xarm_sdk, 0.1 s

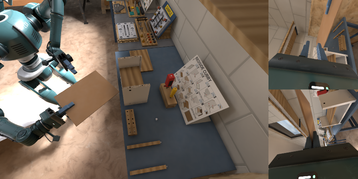R 613 -251 1151, 40 92 -1, 1 -2 -100, 3. L 523 -84 1198, 92 -38 1, 1 0 -100, 26. Base. Camera 987 -386 1712, -18 50 -85, 93 36 1
right.set_servo_cartesian([612.9, -250.9, 1150.5, -90.8, -0.7, -23.3])
right.set_gripper_position(21)
left.set_servo_cartesian([523.3, -83.7, 1197.6, -89.6, 0.3, -112.6])
left.set_gripper_position(200)
base.move(0.0, 0.0, 0.0)

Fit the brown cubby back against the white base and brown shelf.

right.set_servo_cartesian([612.8, -250.8, 1151.1, -90.5, -0.7, -23.3])
right.set_gripper_position(2)
left.set_servo_cartesian([524.3, -84.8, 1194.6, -89.6, 0.3, -112.6])
